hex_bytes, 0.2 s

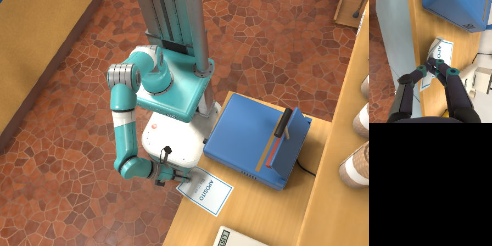R -132 1061 262, 70 71 -3, 67 -68 -30, 0, tips 0 -6 123, 10 3 124, -10 2 124. Camera 1107, -12 91 40, 99 13 0

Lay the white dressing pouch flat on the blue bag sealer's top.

7E993585684380A818FFF800800800800800800800800800
